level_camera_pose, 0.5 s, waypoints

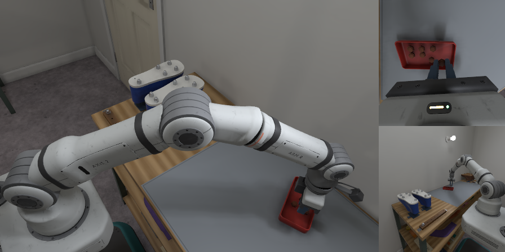R 344 737 375, 0 100 0, -42 0 -91, 16. Base. Camera 810, 1 73 69, 100 -2 0
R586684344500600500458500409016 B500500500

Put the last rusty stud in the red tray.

R586694344500600500458500409000
